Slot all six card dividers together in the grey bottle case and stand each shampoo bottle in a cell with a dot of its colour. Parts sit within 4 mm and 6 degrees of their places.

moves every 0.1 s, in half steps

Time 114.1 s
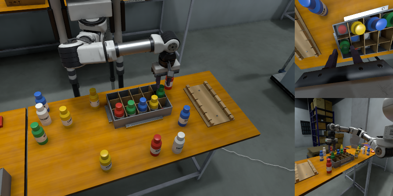C547 R528672428500600500406500466040e439622413

R548462448
R561482434e559508500
R567496427
R568502425
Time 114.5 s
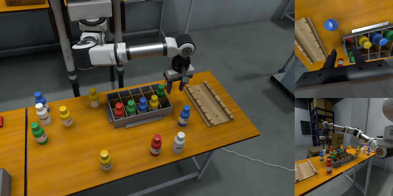C547 R541667413499600501406500466048e451623414

R567502427
R558506437
R546510450
R529516469
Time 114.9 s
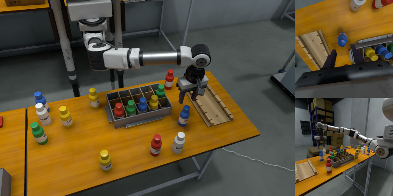C547 R552667402499600501406500466048e464625415

R513520485
R504514495
hold
hold
hold
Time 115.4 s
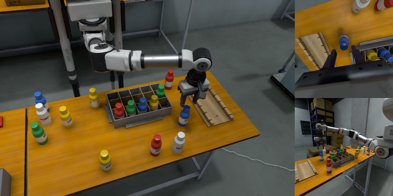C547 R553670400500600500406500466048e466627415

hold
R500512500
R500526500
R501542498
R501548498
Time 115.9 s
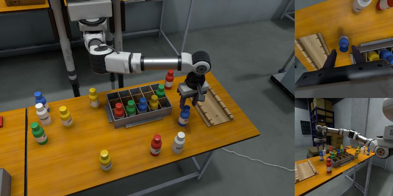C547 R554675400500600500406500466048e465629414

R500540500
R500526500
R500512500
hold
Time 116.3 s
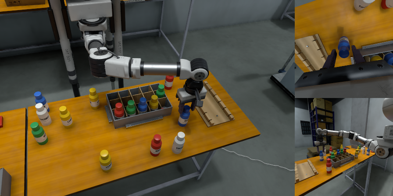C547 R554681400500600500406500466048e465631413

hold
R500500500500500500474
hold
hold
hold
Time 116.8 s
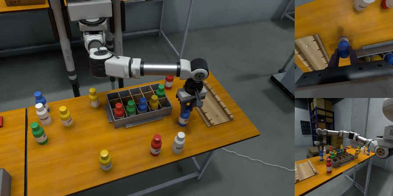C547 R554681400500600500406500466028e465631413

hold
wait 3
R500486500
R497470501
R492442506
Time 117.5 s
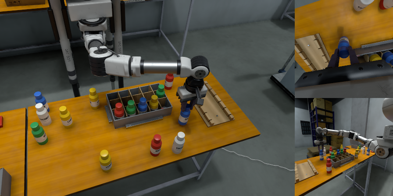C547 R553677400500600500406500466028e465630414

R482420511
R465406523
R450408532
R434420542
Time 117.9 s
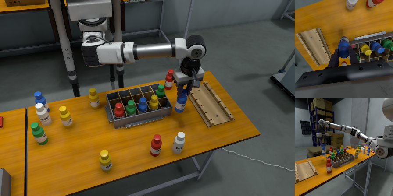C547 R545659405500600500406500466028e459621416

R424432547
R418438552
R416442553e426474508
R416450553
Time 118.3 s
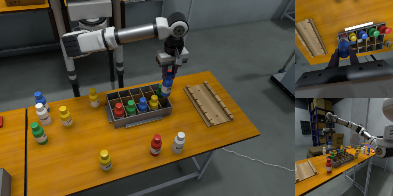C547 R528646416500600500406500466028e444614417

R418462552
R429496544
R445532533
R469564517
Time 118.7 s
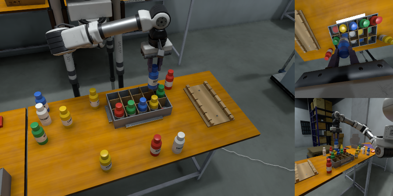C547 R515647424500600500406500466028e430613419

R485578508
R495568503
R499544502
R500520500
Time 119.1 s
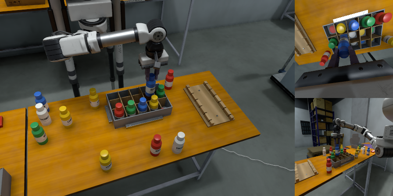C547 R514660425500600500406500466028e426618417

hold
hold
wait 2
R500508500
R502520501
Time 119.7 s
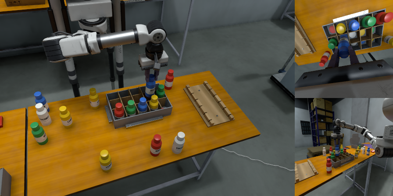C547 R514660425500600500406500466028e426619416

R500536500
R500548500
R500558500e495530488
R500562500e496534486
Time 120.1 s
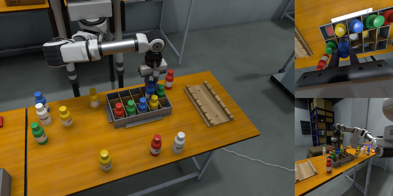C547 R514670425500600500406500466028e425623415

R500552500
R500538500
R500526500
R500516500
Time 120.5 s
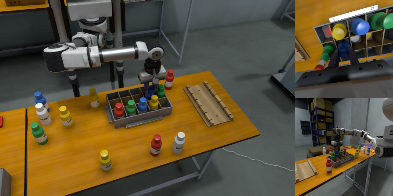C547 R514679425500600501406500466028e425627413

R500508500
hold
hold
hold
hold
R500502500500500500512
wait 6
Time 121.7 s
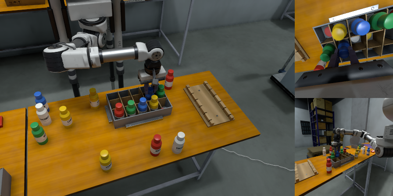C547 R514680425500600500406500466029e425628413

hold
hold
hold
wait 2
R500488500
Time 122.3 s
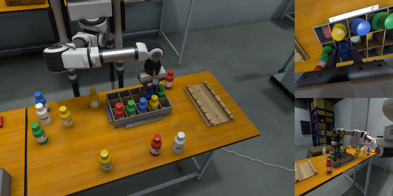C547 R514680425500600500406500466040e425628413

R500474500
R501454492
R503442478500500500508
R506448449
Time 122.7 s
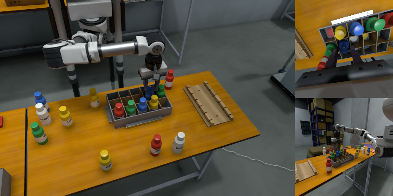C547 R514670422500600500406500466040e425624414

R507464425
R509482406
R511494399
R513500395
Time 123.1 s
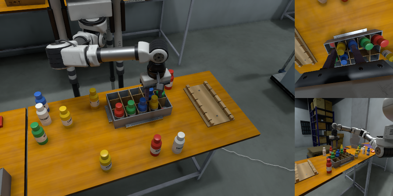C547 R517667402500600501406500466048e428624414

R511502394
R511502394
R511500394
R513500395
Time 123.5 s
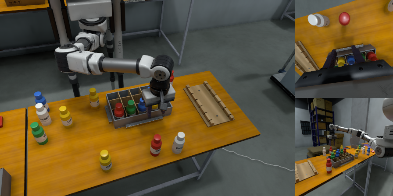C547 R519666380500600501406500466048e435626412

R511502399
R509506413
R508510429
R506516456
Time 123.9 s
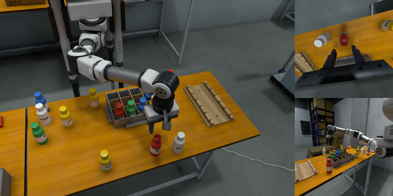C547 R521668363500600501406500466048e446628411

R504520480
R502516494
hold
hold
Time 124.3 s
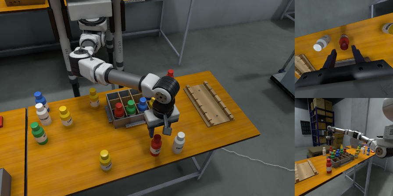C547 R521670362500600500406500466048e447630411

hold
hold
R500512500
R499524497
R497540497
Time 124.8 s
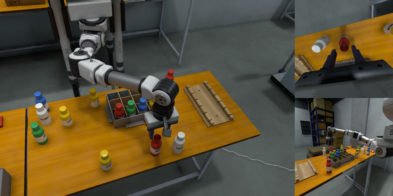C547 R521674361500600500406500465048e447631410

R499546497
R501540498
R500528500
R500512500
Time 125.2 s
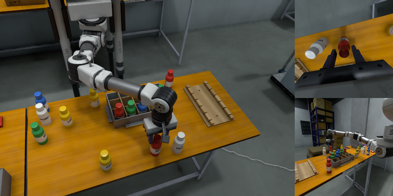C547 R521681361500600500406500466048e445634409

hold
R500500500
R500500500500500500474
hold
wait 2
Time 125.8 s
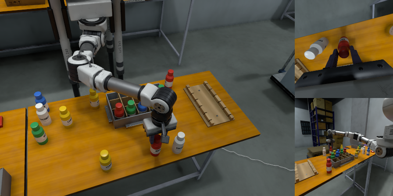C547 R521681361500600500406500466030e445635409

hold
hold
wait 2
R500486500
R501470503
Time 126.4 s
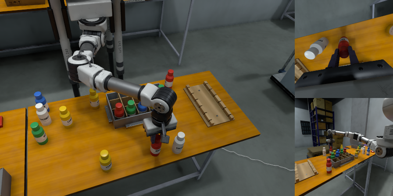C547 R520680361500600500406500466027e445634409

R503440509
R504416520
R505404537e509460511
R509406556e502460513
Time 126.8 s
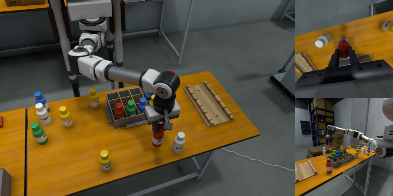C547 R521665365500600500406500466027e447627412

R514418576
R517432592
R520450601
R521460605
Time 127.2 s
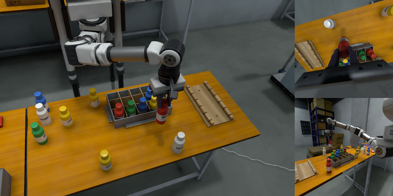C547 R525650383500600499406500466027e445619414

R522468610
R521474612
R521494605
R519518597
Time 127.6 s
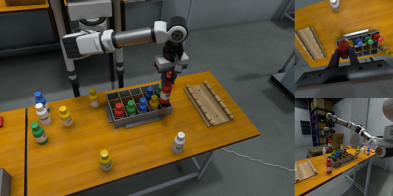C547 R529645406500600499406500466027e444614417

R515548570
R509568545
R504564520
R502544507
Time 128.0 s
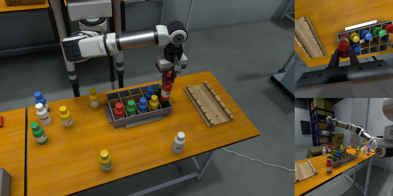C547 R531657417500600500406500466027e443617415

R501520503
R500506500
hold
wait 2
R503508499
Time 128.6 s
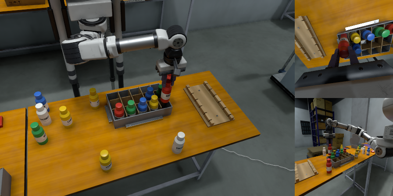C547 R531660417500600500406500466027e443619415

R503520499
R501536498
R498548499
R500560500
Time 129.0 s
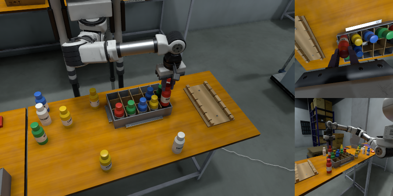C547 R531667417500600500406500466027e442622413

R500562500
R500554500
R500538500
R499524502
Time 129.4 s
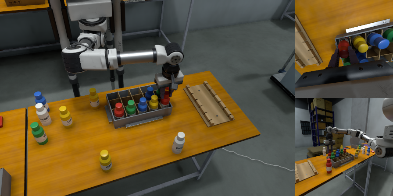C547 R531678417500600500406500466027e442626412

R500516500
R500510500
hold
hold
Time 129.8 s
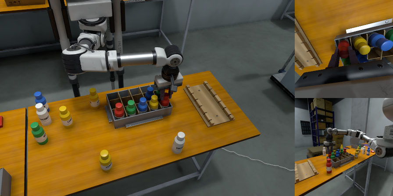C547 R531680417500600500406500466027e442627411

hold
hold
R500500500
hold
hold
hold
R500500500500500500513
hold
R500502500
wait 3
